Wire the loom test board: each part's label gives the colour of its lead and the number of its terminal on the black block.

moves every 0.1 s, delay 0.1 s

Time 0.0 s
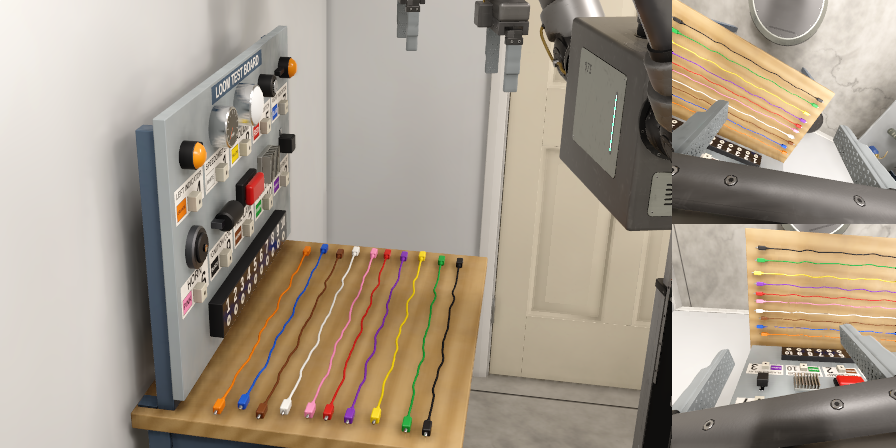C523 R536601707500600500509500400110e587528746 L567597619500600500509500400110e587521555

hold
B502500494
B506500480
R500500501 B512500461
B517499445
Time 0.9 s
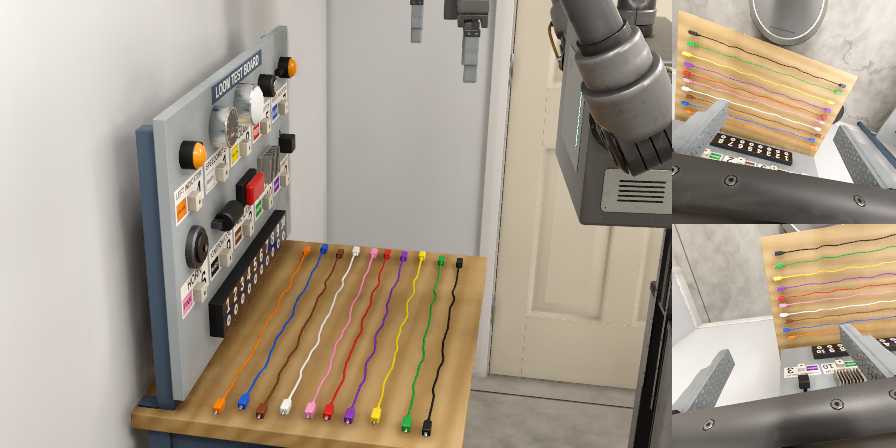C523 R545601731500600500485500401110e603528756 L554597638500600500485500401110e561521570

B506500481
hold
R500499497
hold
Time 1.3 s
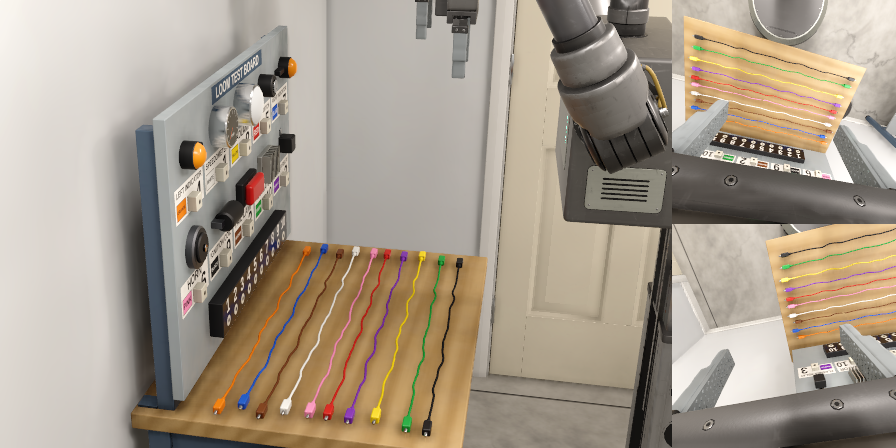C523 R546601732500600500483500401110e606528757 L554597639500600500483500401110e557521572

hold
hold
hold
hold
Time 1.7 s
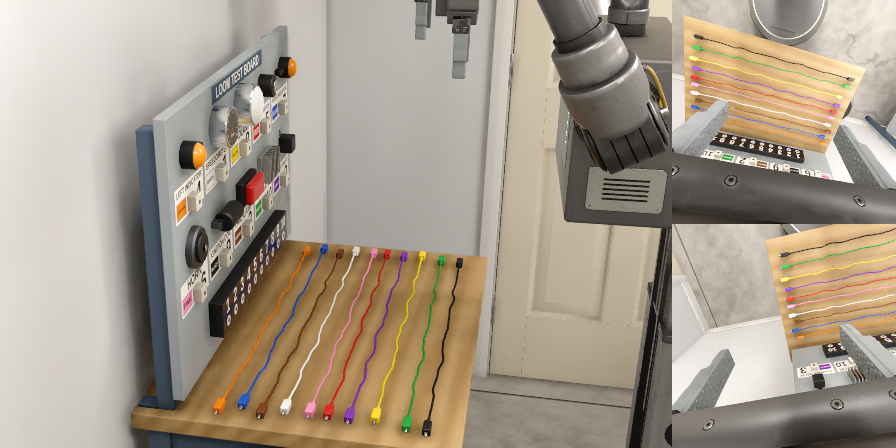C523 R546601732500600500483500401110e606528757 L554597639500600500483500401110e557521572

hold
hold
R500504500e500504500 L500504500e500504500
R500511500e500511500 L500511500e500511500
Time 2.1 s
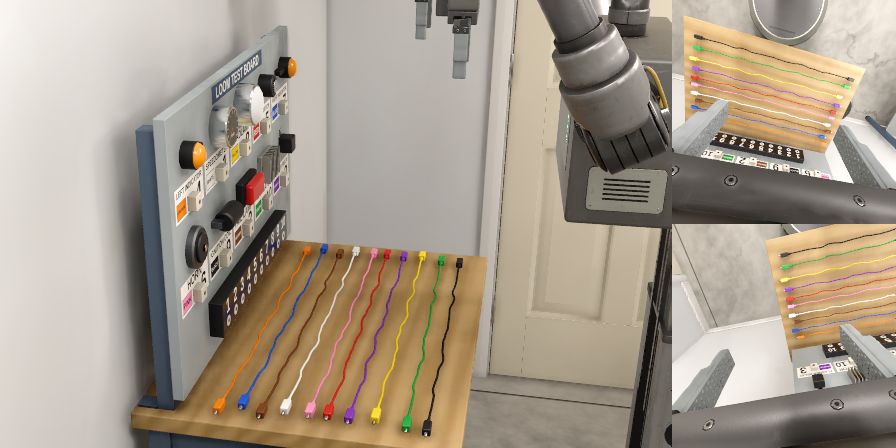C523 R546602732500600500483500401110e606528757 L554598639500600500483500401110e557522572

R500520501e500519501 L500520500e499519500
R500526500e499523502 L500526500e497523500
R500528500e498525503 L500527500e497524501
R500524499e499523501 L500524500e499523500
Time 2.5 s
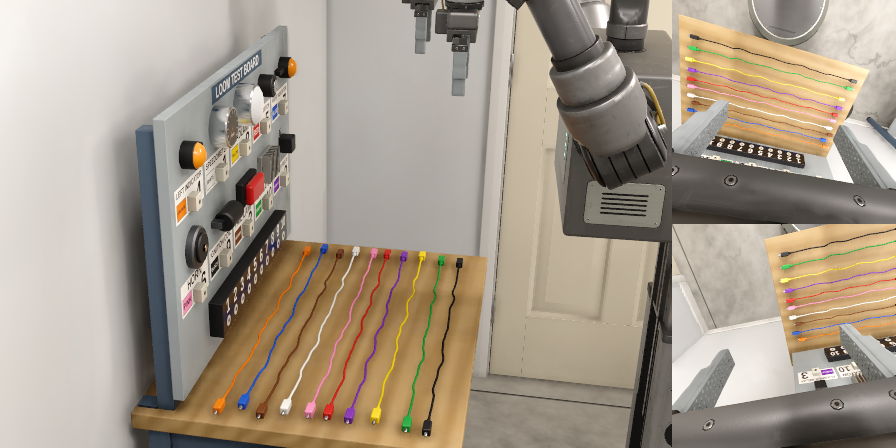C523 R546611732500600500483500401110e605537758 L554607639500600500483500401110e556530572

R500521500e500522499 L500521500e500522500
R500521500e500522499 L500521500e500522500
R500521500e500522500 L500521500e500522500
R500520499e501521499 L500520500e502521500
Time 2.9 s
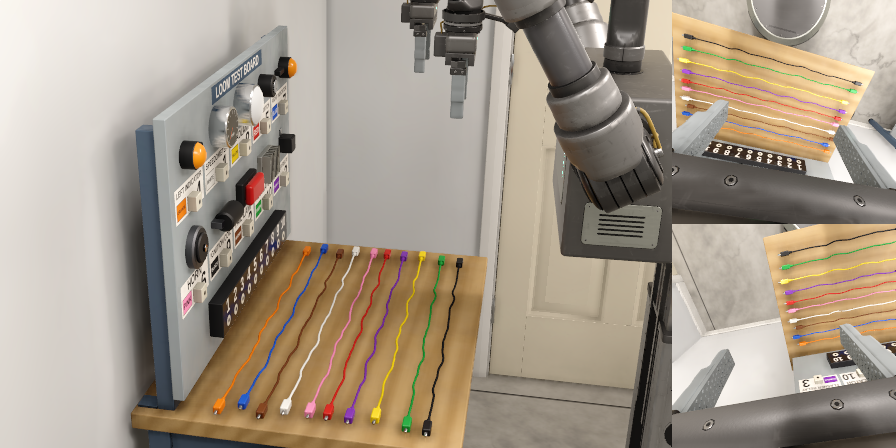C523 R546620732500600500483500401110e605546758 L554616639500600500483500401110e556539572

R500514500e502518496 L500515500e505518499
Le504510499
L501501499
hold
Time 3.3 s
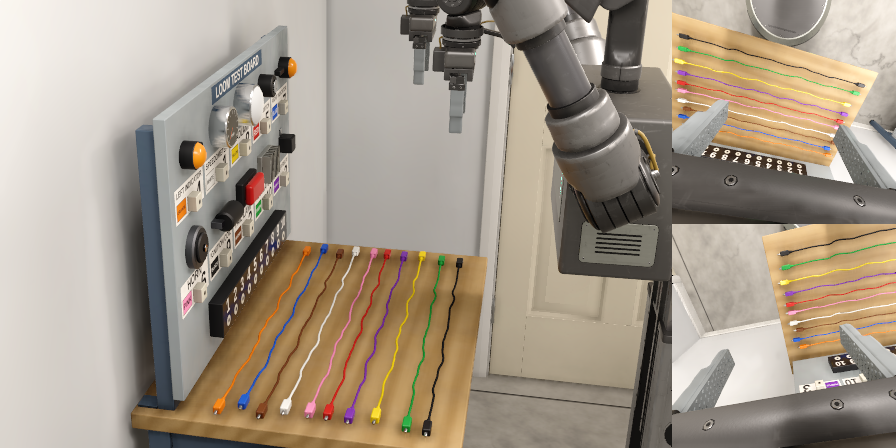C523 R546623732500600500483500401110e606550757 L554620639500600500483500401110e558544572

hold
hold
hold
hold
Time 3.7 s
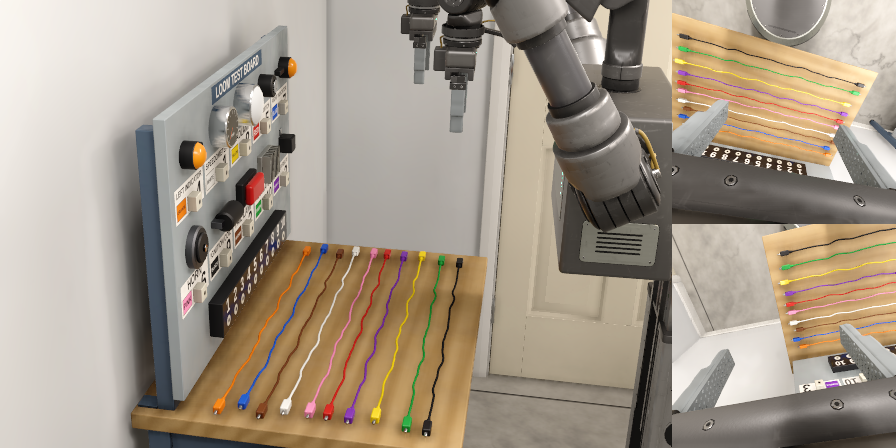C523 R546623732500600500483500401110e606550757 L554620639500600500483500401110e557544572

R502500502
R503499507500501501500
R504498513500502502500
R506498518500503503500e516501507
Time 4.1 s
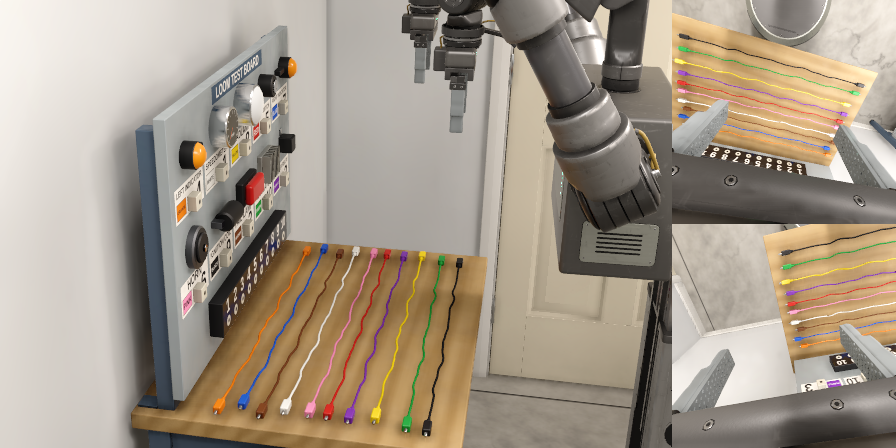C523 R547623735498600500482500402110e608551759 L554620639500600500483500401110e557544572

R509499522500503503500e520501508
R511499525500504503500e524503510
R514499528499504504500e526506512
R516501532499505504500e531509514
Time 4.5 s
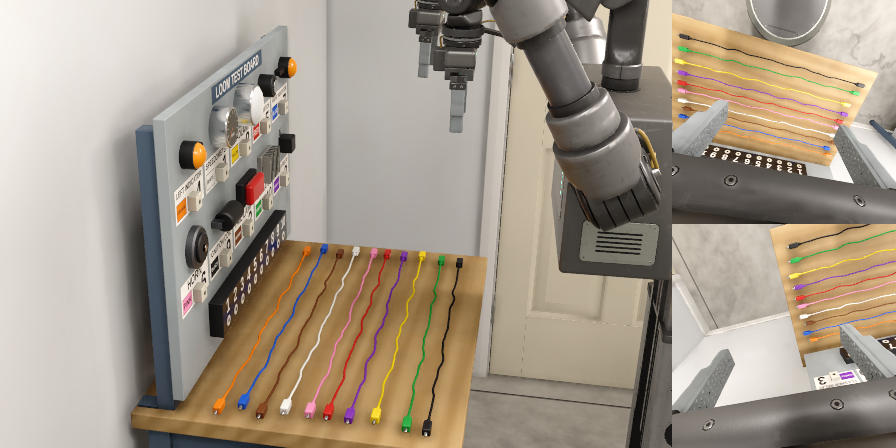C523 R551622746493600499476497403110e617552763 L554620639500600500483500401110e557544572

R519503534498505505500e533511516
R521506535498505505500e534514517
R523510535497504505500e536518518
R525515534497504504500e536522518
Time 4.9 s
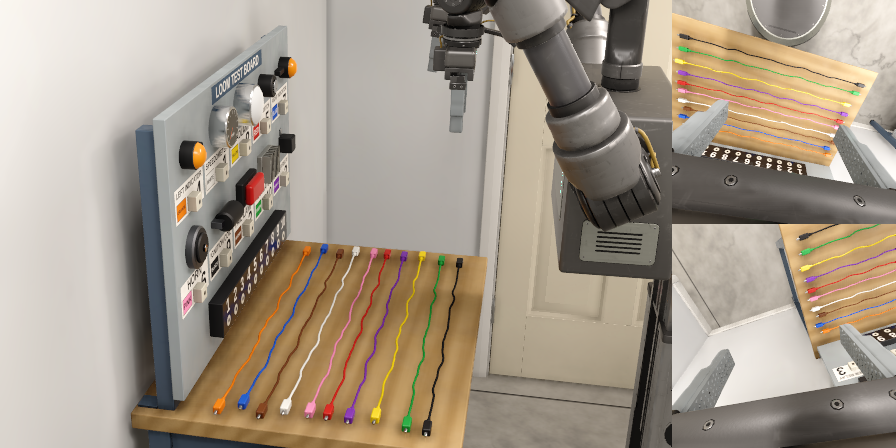C523 R560626760486599496471492405110e631558770 L554620639500600500483500401110e557544572

R526519532496504504500e536527519
R526524529495503504500e535531520
R525530525494501504500e533536520
R522535519493499504500e530539520
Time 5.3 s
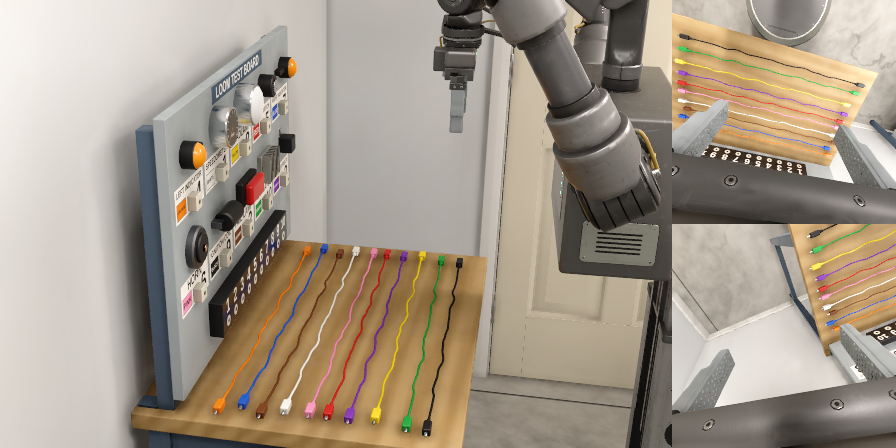C523 R569634771481598489468484407110e646571778 L554620639500600500483500401110e557544572

R519539513493497504500e525543520
R515542506493495504500
R510545499493493503500
R504548492492491503500e505551520
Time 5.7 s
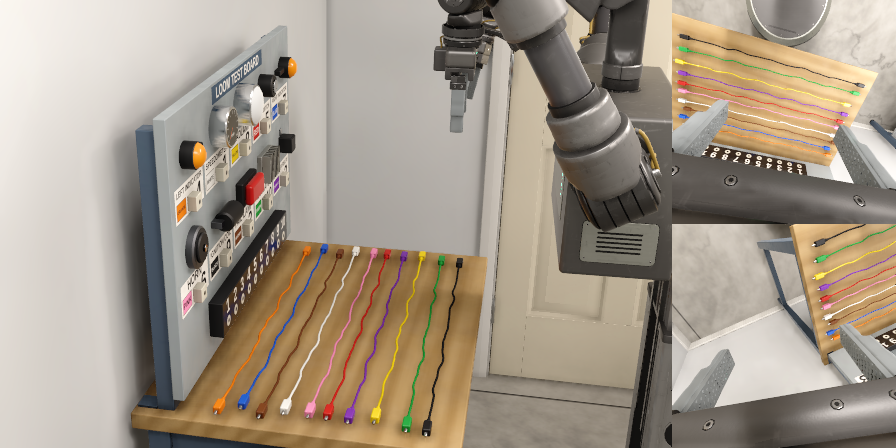C523 R575654774476594476477471407110e654590787 L554620639500600500483500401110e557544572

R499548485493488503500e498551519
R495546479493486503500e491552518
R491543474494484503500e484548516
R487540468495481503500e476543515
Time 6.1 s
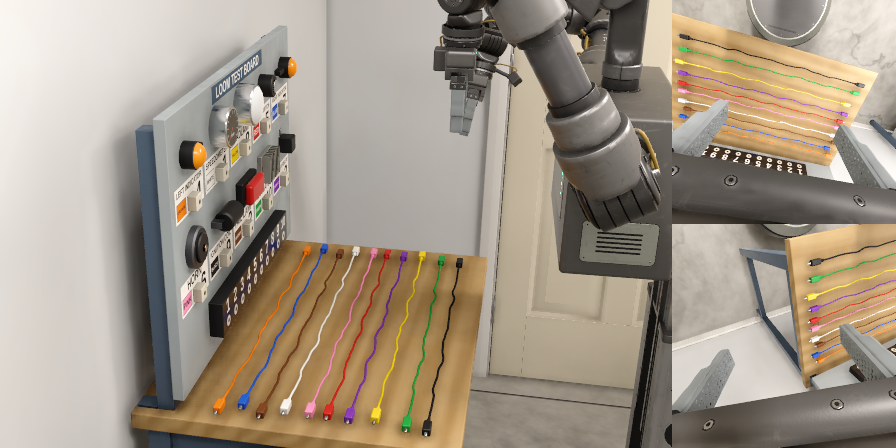C523 R573670766478590463495462408110e651610794 L554620639500600500483500401110e557544572

R486535465497480503500e469538512
R485532463499478504500e464534510
R484527463501477504500
R485524464502475504500
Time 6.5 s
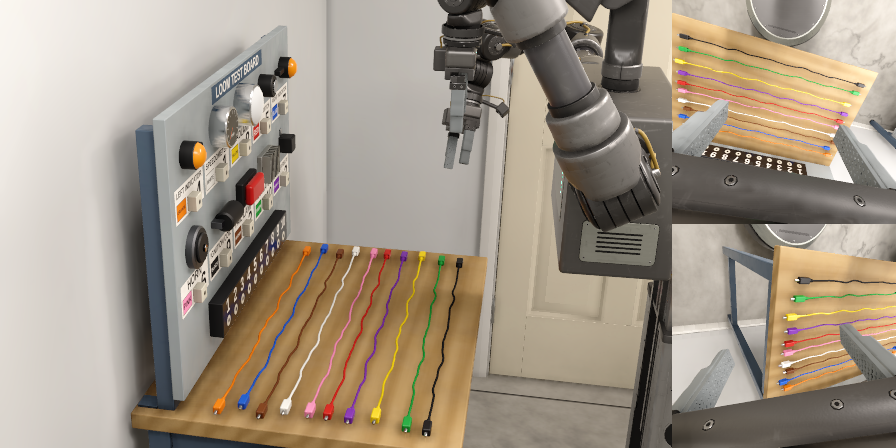C523 R567684750487589456529461413110e637624798 L554620639500600500483500401110e557544572

R487520466503475504500e455513503 Le500500501
R489516471505475504500e457504501
R490512475508475504500e454496499
R492510479509475503500e454491495
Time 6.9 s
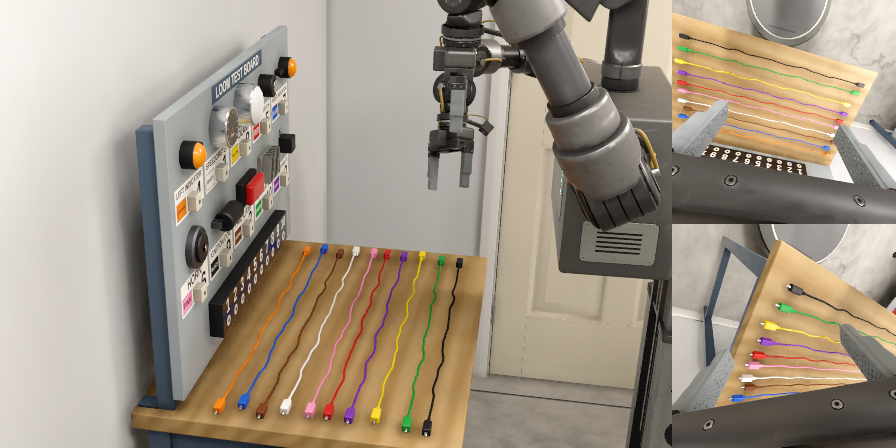C523 R563690740496591459556468424110e619627798 L554620639500600500483500401110e557544572

R493507485510476503500e457487495
R495505491511477503500e462481494
R497504497512478503500e465477491
R498501503512480502500e469474489
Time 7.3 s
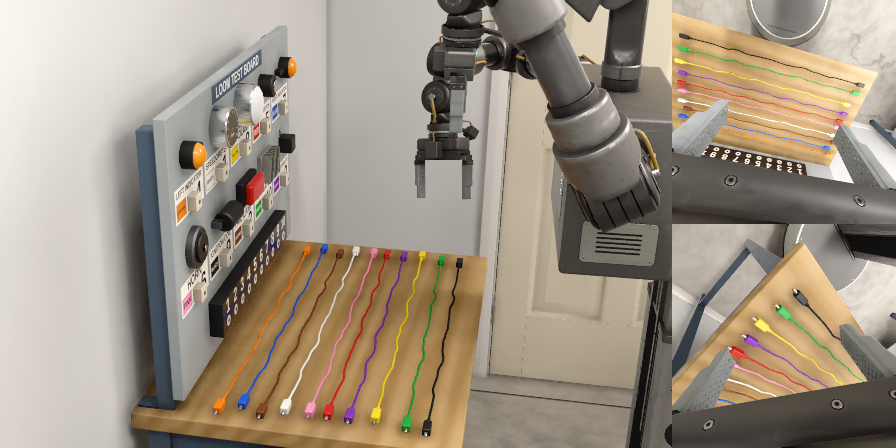C523 R560693736503597475581483444110e603620795 L554620639500600500483500401110e558544572

R498499507513482502500e472472488
R498497510513484501500e476472489
R498496512513485501500e479472488
R498494514512487501500e483473488
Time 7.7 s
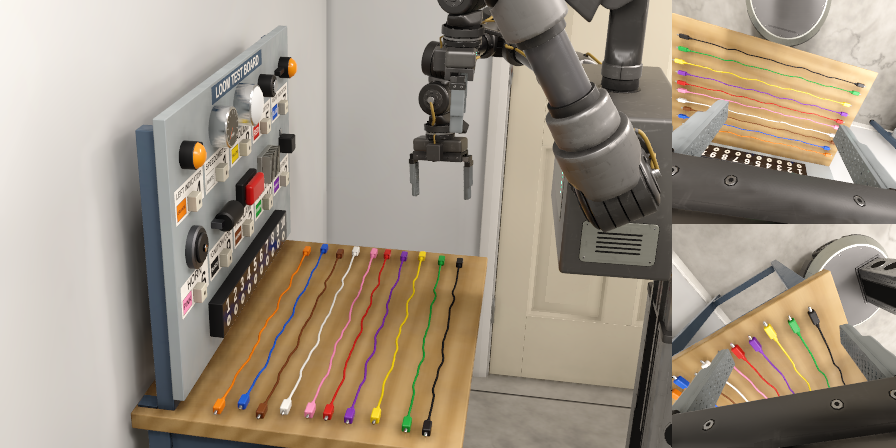C523 R559692740505600494592493462110e593609791 L554620639500600500483500401110e557544572

R499493516512488501500e487474489
R499492516511490500500e489475489
R500492515510492500500e492477490
R500492513508493500500e495480491
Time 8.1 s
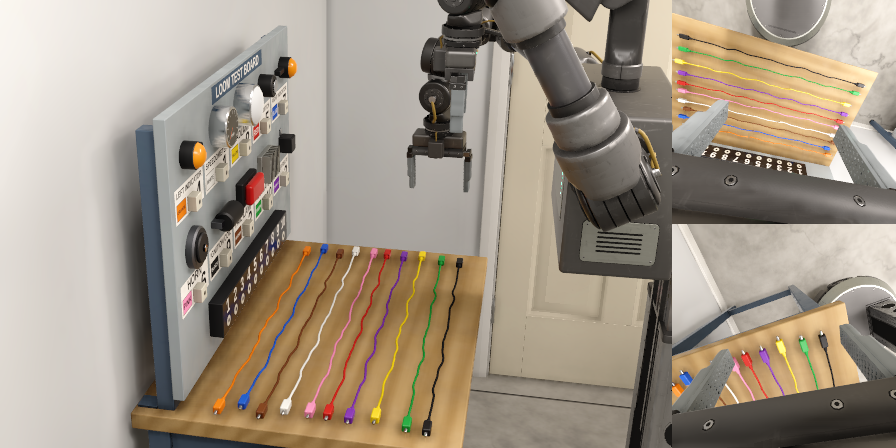C523 R559688746504600509597498474110e589599786 L554620639500600500483500401110e557544572

R500493512507494500500e496484492
R500494510506495500500e496487493
R500495508505497500500e497490495
R500497505e499494497
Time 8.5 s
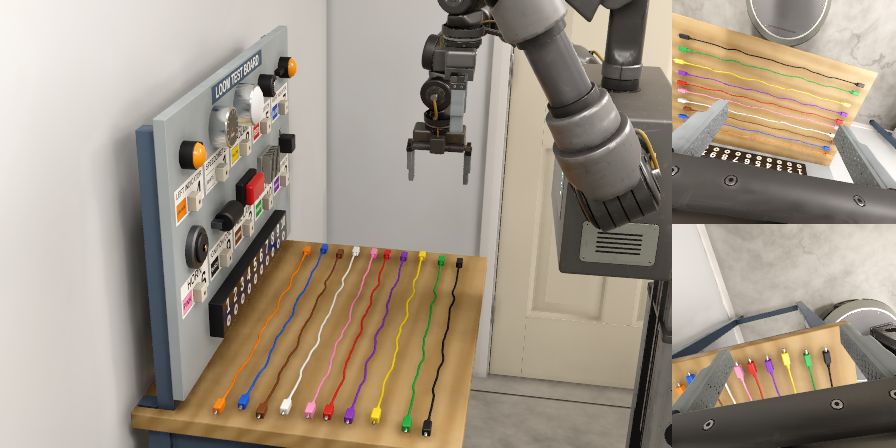C523 R559686750503599516598500480110e588593784 L554620639500600500483500401110e557544572

hold
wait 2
L499500499500499500500
R498500499500500500460 L496501499500496500460
R494501498500500500460 L490504497500489500460
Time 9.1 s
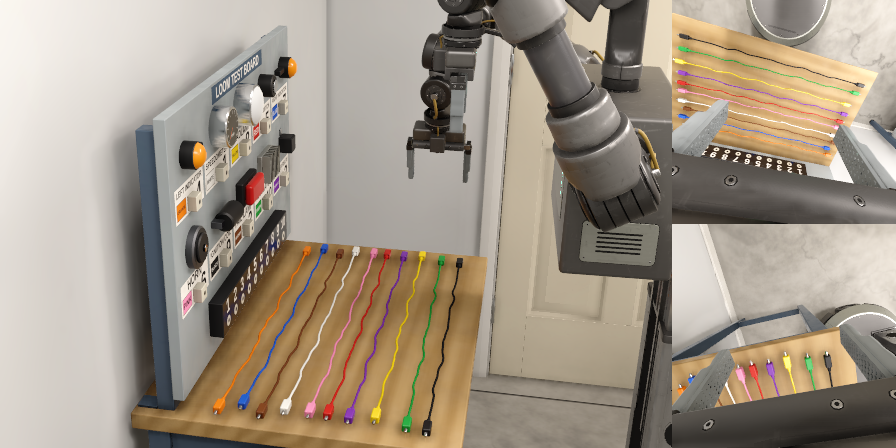C523 R559686751503599517598500480110e588593784 L554620639500600500484500401110e557544572

R489502497500500500460 L483508494500480500460
R484504496500499500460 L473514490500470500500
R479506494500499500460 L466519486500461500460
R476508491500500500460 L460524481500455500460
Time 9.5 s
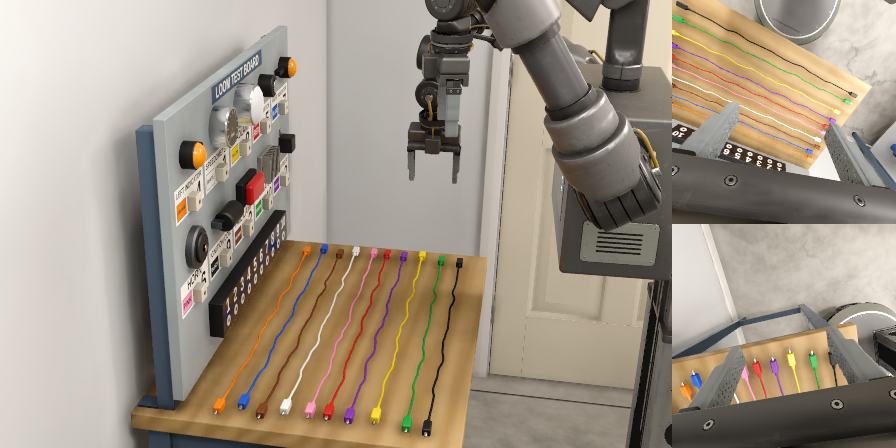C523 R553688749503599517598500481063e582593781 L544625635500600500524500403070e551548570

R474508488501500500462 L457528477500451500460
R474509487 L455532473500449500460e474523482
R473510486 L455534471500449501472e476524481
R474510486 L456535470500450501500e477526481
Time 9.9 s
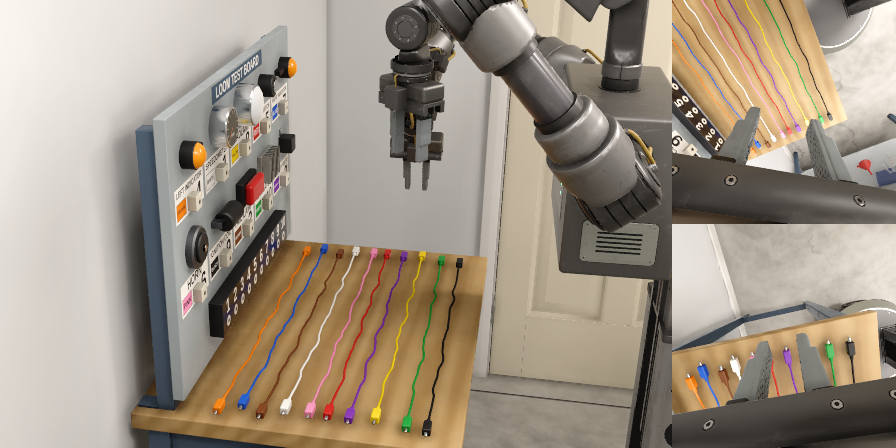C523 R543691744504598517598500481025e572594774 L526637625501600500580499441029e540557563

R474510486 L456535471499449501500e477528483
R475510486501499500500 L457535471498449501500e484520488
R476511485502499500500 L459534470497450502500e487516492
R480511484504499500500 L465534469495449504500e487517494
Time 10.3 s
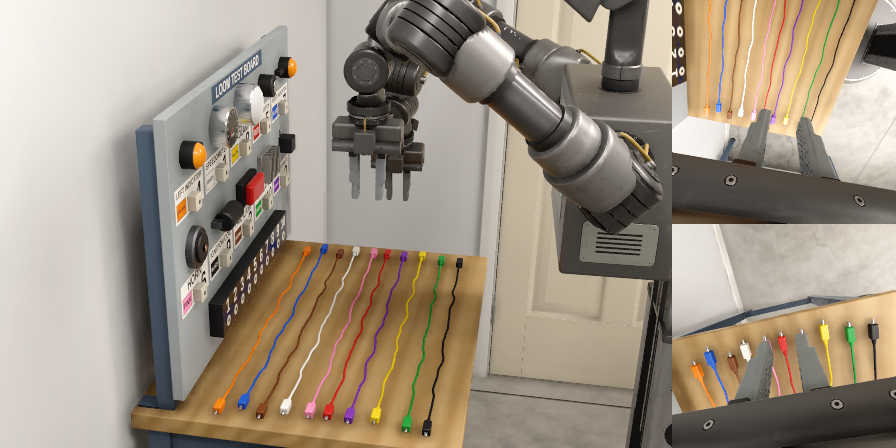C523 R532696738504598519598500482025e561596766 L509652613501600498600500507028e533567558

R484510484506500500500 L472535467493449506500e485521496
R489510483507500500500 L480535466492449508500e486521497
R493510483508499500500 L486534466491450510500e488518499
R495510483509499500500 L491534467491450512500e491511505
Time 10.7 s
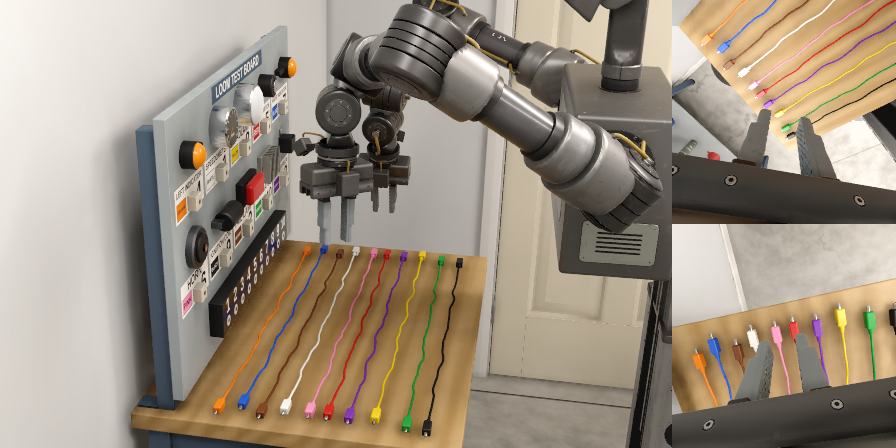C523 R527700731504596528598501482025e551599754 L500666599496599486570512570028e527575557

R497510485509499500500 L494534470491450513500e490512509
R498510488509500500500e479502462 L496534476493451515500e488517511
R499511490509500500500e481500459 L497536481493450517500
R498510493509499500500e484502464 L497534488493452519500
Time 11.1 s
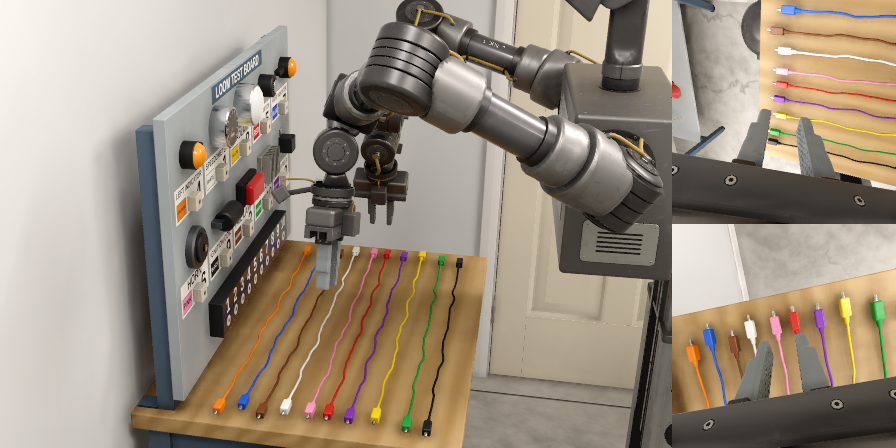C523 R526704726504592538598503483025e542600739 L498678590493596473515528595028e522582561

R499510496509499499500e486508470 L498535492494452521500e486520532
R499511499509499499500 L498535497495453523500e487522536
R497511501509500500500 L497534500495453524500e487528537
R489511503509500500500e490511471 L489534503496455525500e487536538
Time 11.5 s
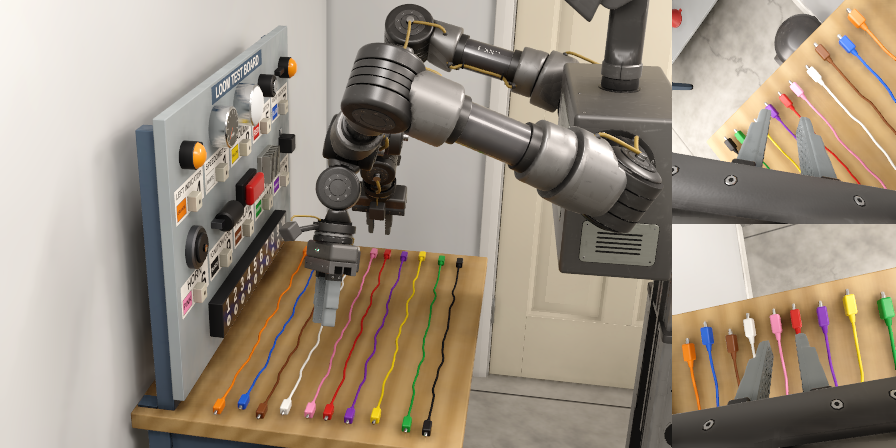C523 R526708725504587550599504485025e537605727 L497692587488590458447530579028e516591574

R478510504509499500500e491509466 L479535504495459526500e491534546
R468509506509499499500e491512466 L468534507495467524500e495535549
R462509507508499499500e492518469 L462531509494475520500
R460508509508500500500 L459526510494484514500
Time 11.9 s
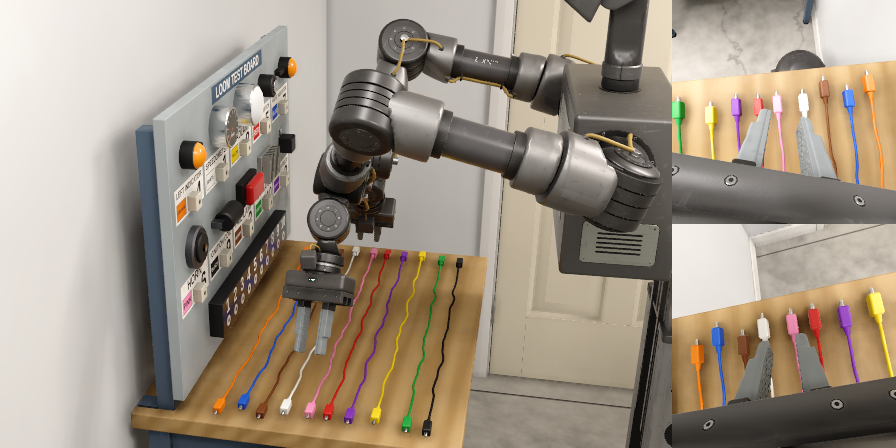C523 R514713727504579561599505486025e533610714 L486707589485581443406506534028e514606592

R459507509507500500500 L458522510494491509500
R462504508505499500500 L460515508495497505500
R467503507503499500500 L465510507496499503500
R477501505 L476505505
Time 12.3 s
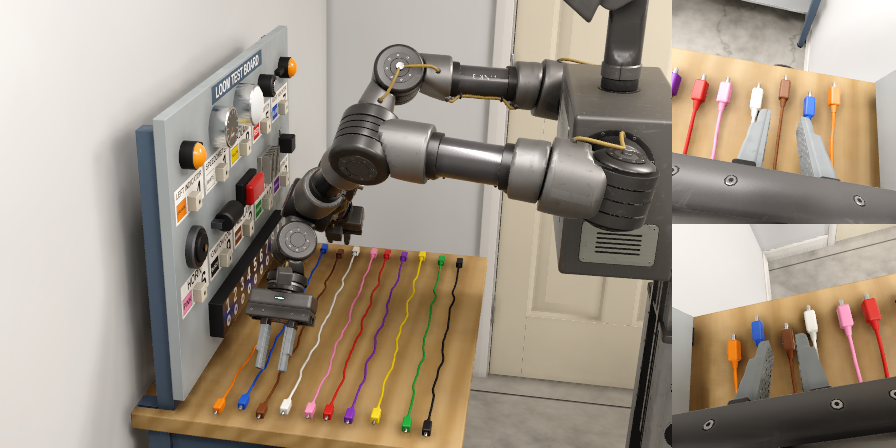C523 R500715730505574567599506486025e532620705 L472714592483575436403501526028e515623605

R488501504501500501500 L487502503
R495500502 L494500501
L498500500500501500500
hold
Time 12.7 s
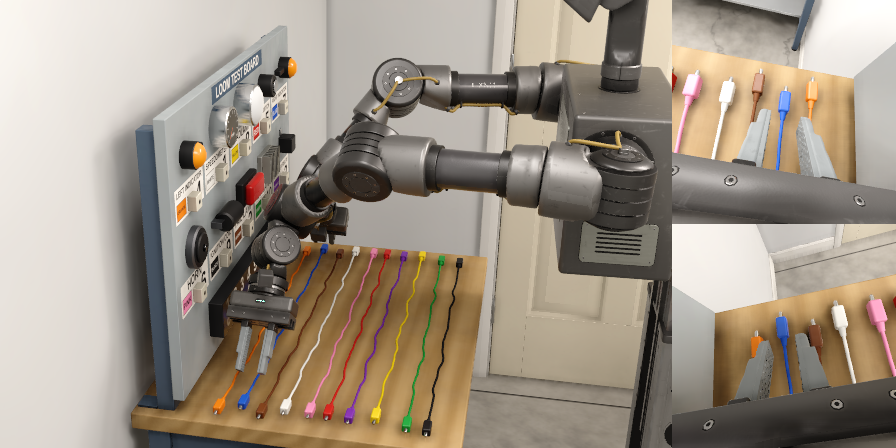C523 R495715731504574567599507486025e532623704 L466715593483574435403500526028e516627607

hold
hold
R500501501 L500501499
R499504503 L499504497
R500510509 L498511491
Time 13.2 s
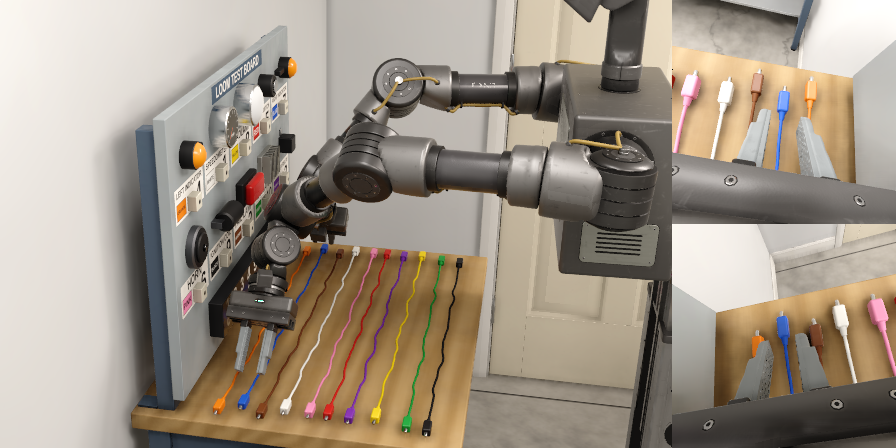C523 R495715731504574567599507487025e532623704 L466716593482574435404500526028e515628607

R500516514 L496516486
R501520517 L496519484
R501519517500499500500 L496518485
R501513512 L497513489
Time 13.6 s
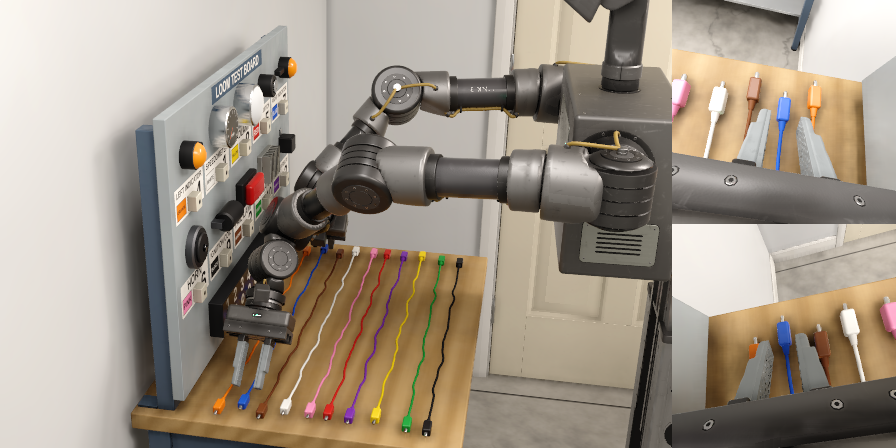C523 R495722737504574567599507487025e532629709 L465722587483574435404500526028e514634603

R501507507 L498507493
hold
hold
hold
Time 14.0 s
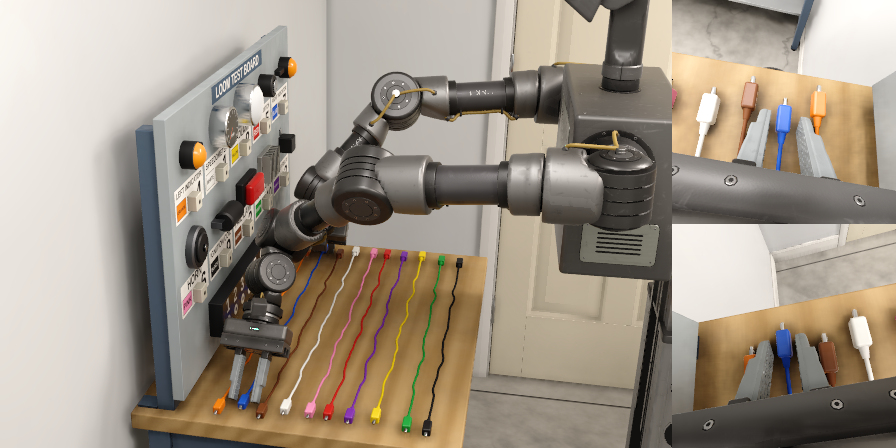C523 R495724739503574567599507487025e532631710 L464725585482574436404500526028e514635602

R500502501500500500475 L500501499500500500472
hold
hold
L499501500
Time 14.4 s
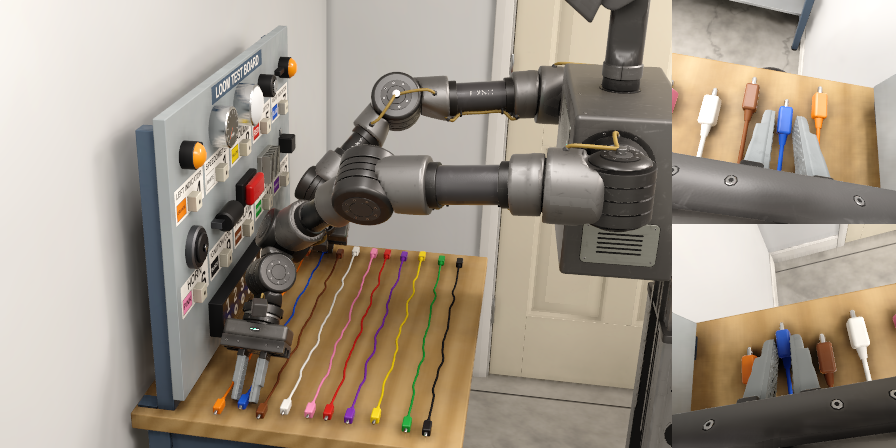C523 R496724739504574567599507487013e532631710 L465725585482575436404500526013e514635602

hold
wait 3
R499493500 L499493501
R500482498 L501482503
R505466494 L507466505500501500500
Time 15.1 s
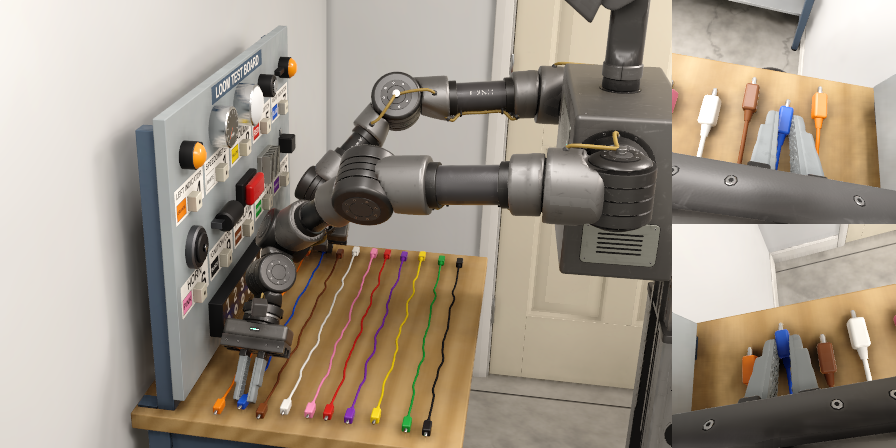C523 R495722739503574567599507488013e532628711 L464722585482574436404500527013e514632601

R513454490500498500500 L516455509500503500500
R519444485499491501500e507438511 L525450517501508501500e500443491
R522441483499485501500e513429510 L531456526502515501500e506441496
R521439483499478501500e519428512 L532467540502523501500e513444510
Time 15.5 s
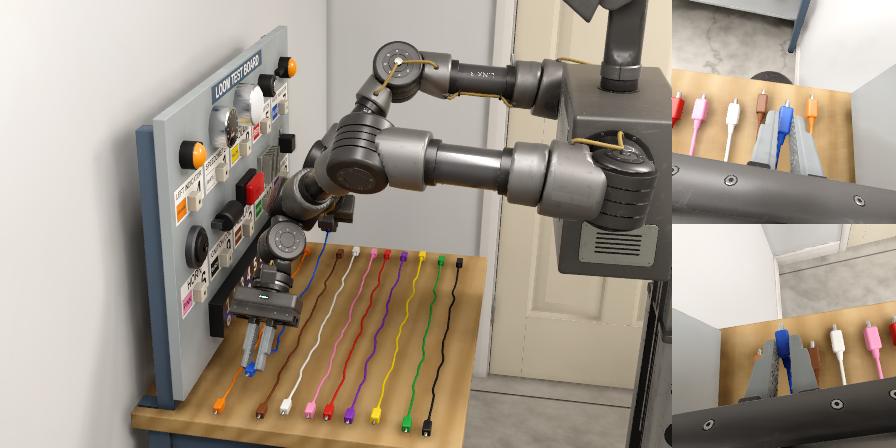C523 R501701734494574567600509499013e535605715 L472704592474575439407498537013e514611598

R518440485499473501500e525433516 L531479550503528501500e516456521
R511443488499472501500e528439517 L526487560503528501500e517471528
R504448490499473501500e530447519 L521490566503526501500e517483530
R499451491499475501500e532454521 L516494569503524501500e514495530
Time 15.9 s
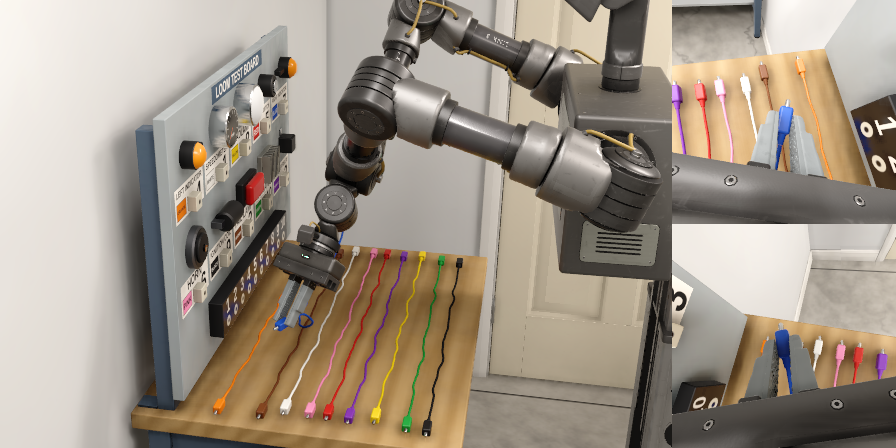C523 R507678728469575559593511535013e545581722 L483697614453576456427495569013e520598608

R497450492499475501500e536457527 L514497570503525502500
R497446494499473501500e544459536 L514499571503527502500
R496442497499470501500e551467551 L512499571504530502500
R490441501498468502500e555481565 L507501572504533502500e501509508
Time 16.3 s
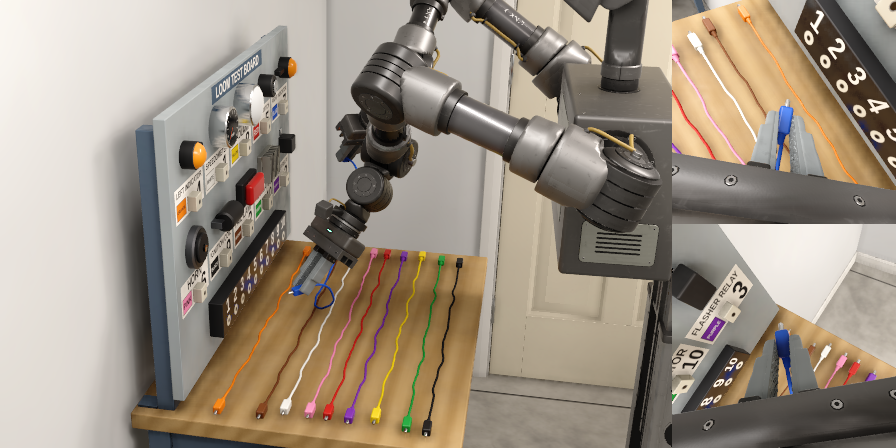C523 R505660726452575545577512563013e562565736 L487696639440576475453491588013e526597620

R482448503498467502500 L500503571504534502500e488522492
R474464505498466502500e542518569 L492509566504534502500e479535481
R471480505498467502500 L485514557504532502500e479535476
R471492506499473502500 L482517541504526502500e484526478
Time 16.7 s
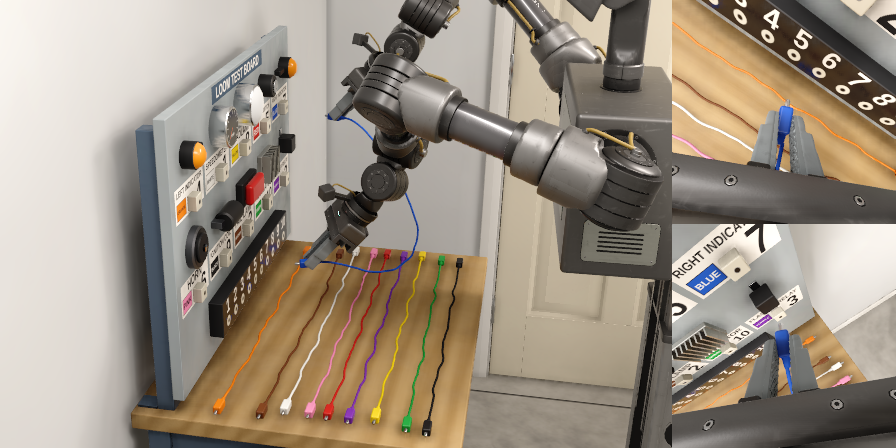C523 R498641727435574517541516590013e579569763 L487698667435575509497486599013e521608615

R475497505500481502500 L482515526503518502500e489519483
R483499503500490501500 L486510512502510501500e492514487
R490500501 L490505502e494511490
L495502498501501500500
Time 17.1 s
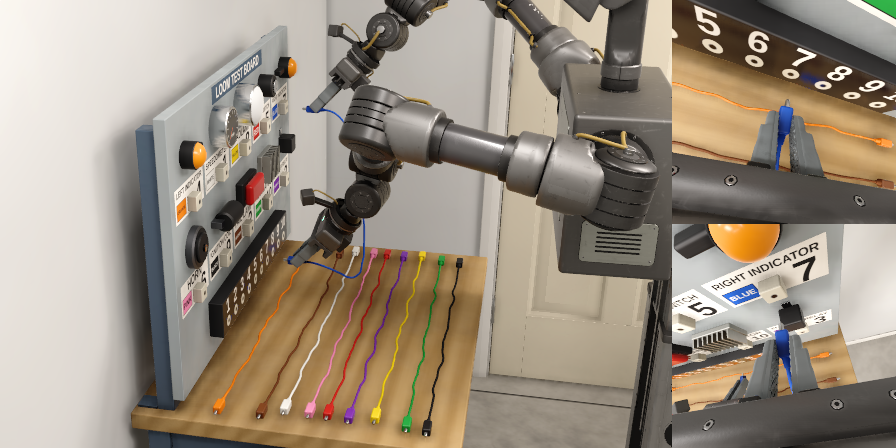C523 R489640729432573501519517597013e580575769 L481703677437573525519483597013e517614610

R499501500 L498501499
hold
hold
hold
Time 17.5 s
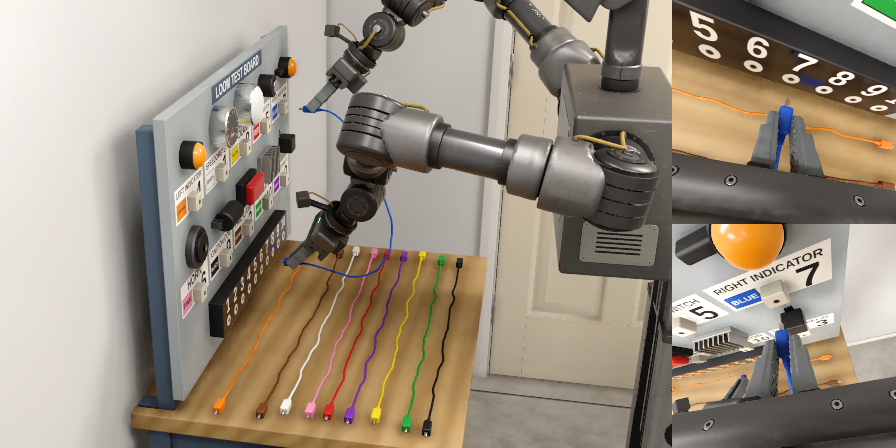C523 R489640729432573501520517597013e580575769 L480704677437573526520483596013e517614610

hold
hold
hold
hold
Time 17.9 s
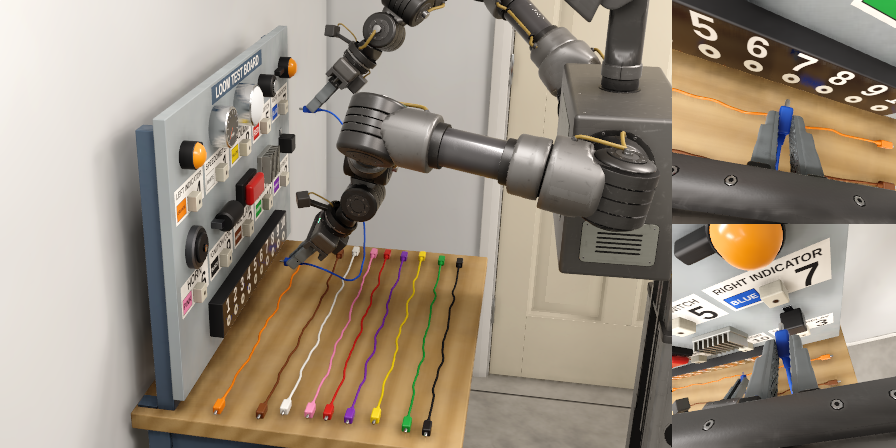C523 R489640729432573501520517597013e580575769 L480704677437573526520483597013e517615610

hold
hold
hold
R498499499 L498500500
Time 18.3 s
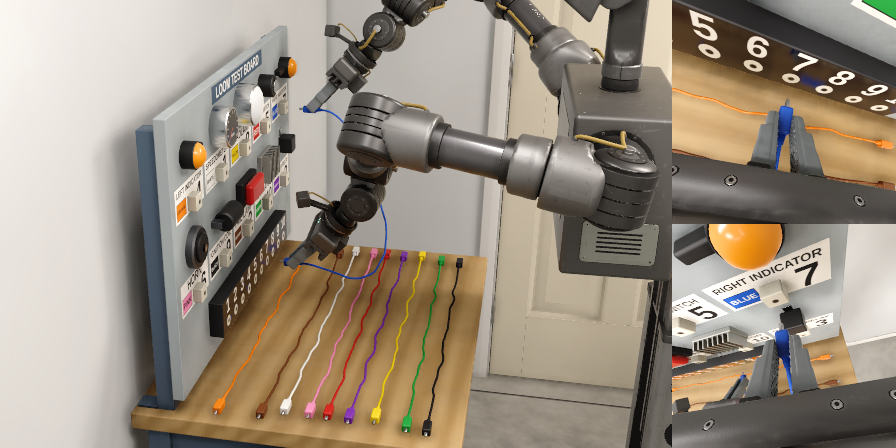C523 R489640729432573501520517597013e580575769 L480704677437573526519483597013e517615610

R496498500 L496500500
R490498501 L490500501
R485499503 L485500502
R481500504 L481500504
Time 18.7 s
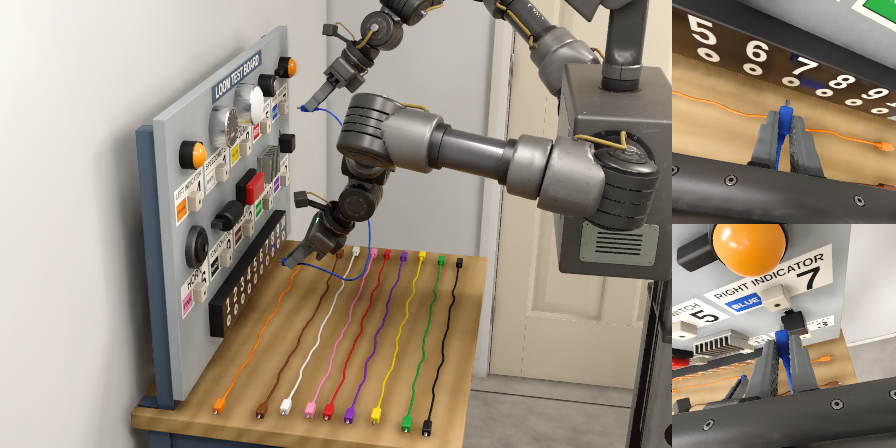C523 R486640729432573501520517597013e578576768 L478704677437573526519483597013e517615609

R480500504 L480500504
R481499503 L481500504
R483499503 L482500504
R482499503 L480500504
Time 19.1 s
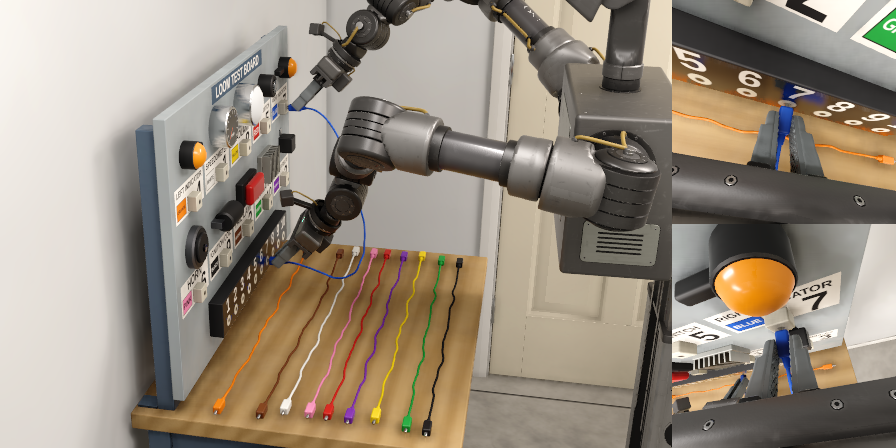C523 R480640731433575501520517597013e574577765 L472704678438574526520483597013e517617610

R485499503
R489499502 L488500503e498505496
R494499501 L493500501e496507494
R498499499 L497500500
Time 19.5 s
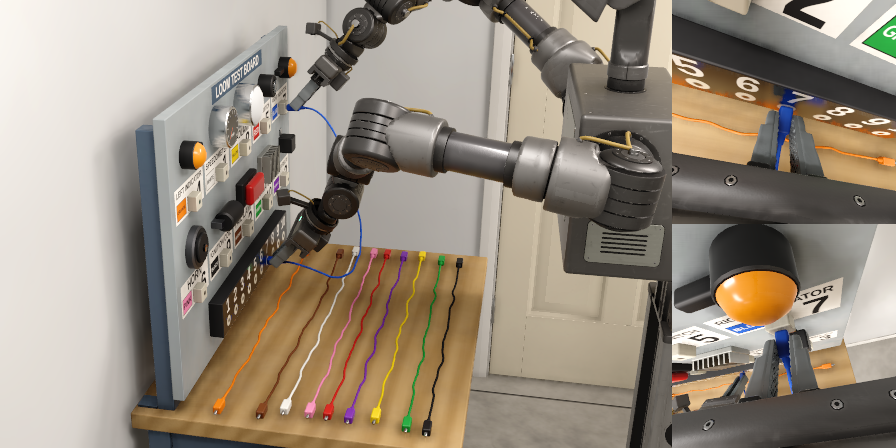C523 R480640731434575501519516597013e574577766 L472704678439575525520483597013e516618608

R502499499 L501500499
R502499498 L501500499
R502499498 L501500499
hold
